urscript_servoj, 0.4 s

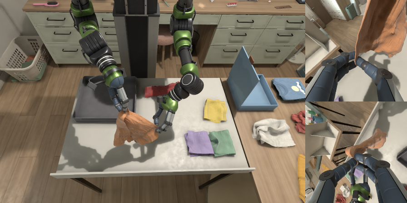R joints -19 -14 129 19 -43 156, 497 -41 333, 51 23 -83, -65 -52 -55, 0, tips 0 -7 145, 12 5 147, -12 5 146. L joints 1 -11 101 48 -79 5, 518 94 188, 78 -40 -47, -61 -64 -47, 0, tips 0 5 145, 12 -5 147, -12 -4 147. Torso joints 801. Base. Camera 828 35 868, -55 5 -83, 4 100 3
servoj([-0.3386, -0.2451, 2.2525, 0.3231, -0.7564, 2.7169]) # right
rq_move(255) # right
set_thumb([0.000, -0.007, 0.145]) # right
set_index([0.012, 0.005, 0.147]) # right
set_middle([-0.012, 0.005, 0.146]) # right
servoj([0.0258, -0.2003, 1.7637, 0.8293, -1.3738, 0.0880]) # left
rq_move(255) # left
set_thumb([0.000, 0.005, 0.145]) # left
set_index([0.012, -0.005, 0.147]) # left
set_middle([-0.012, -0.004, 0.147]) # left
set_torso([0.801])
set_base([0.000, 0.000, 0.0000])

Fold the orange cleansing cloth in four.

servoj([-0.3156, -0.2773, 2.2506, 0.3866, -0.7274, 2.6369]) # right
rq_move(254) # right
set_thumb([0.000, 0.010, 0.137]) # right
set_index([0.012, -0.009, 0.140]) # right
set_middle([-0.012, -0.007, 0.141]) # right
servoj([-0.0205, -0.2666, 1.9525, 0.5755, -1.3833, 0.1383]) # left
set_thumb([0.000, -0.010, 0.137]) # left
set_index([0.012, 0.008, 0.140]) # left
set_middle([-0.012, 0.008, 0.140]) # left
set_base([0.000, 0.000, -0.0001])
